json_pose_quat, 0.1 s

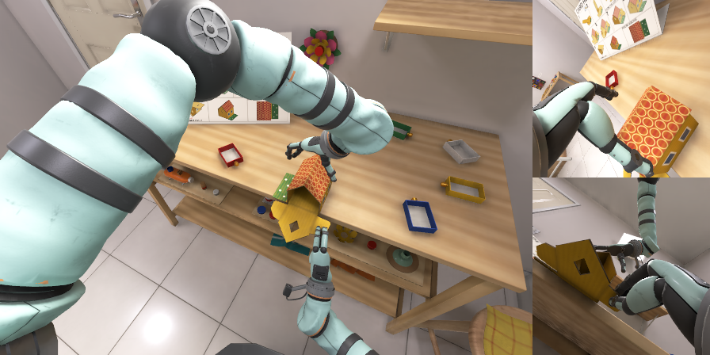R 467 14 2, 99 11 -5, 5 1 100, 0, tips 13 32 104, 17 42 105, 3 42 105. L 564 64 124, 1 0 -100, -42 -91 0, 81, tips 12 21 97, 18 -98 100, 4 -101 98. Base. Camera 160 26 548, 61 24 -75, 31 -95 -5
{"right": {"position": [0.467, 0.014, 0.002], "rotation": [0.459, 0.482, 0.542, 0.513], "gripper": 0.000, "thumb": [0.013, 0.032, 0.104], "index": [0.017, 0.042, 0.105], "middle": [0.003, 0.042, 0.105]}, "left": {"position": [0.564, 0.064, 0.124], "rotation": [0.001, -0.976, 0.217, -0.003], "gripper": 0.081, "thumb": [0.012, 0.021, 0.097], "index": [0.018, -0.098, 0.100], "middle": [0.004, -0.101, 0.098]}, "base": [0.000, 0.000, 0.000]}

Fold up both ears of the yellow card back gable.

{"right": {"rotation": [0.458, 0.483, 0.543, 0.512], "thumb": [0.016, 0.051, 0.096], "index": [0.016, 0.028, 0.098], "middle": [0.004, 0.036, 0.102]}, "left": {"position": [0.558, 0.065, 0.134], "rotation": [0.001, -0.939, 0.345, -0.002], "thumb": [0.012, 0.012, 0.102], "index": [0.017, -0.085, 0.105], "middle": [0.004, -0.091, 0.105]}}
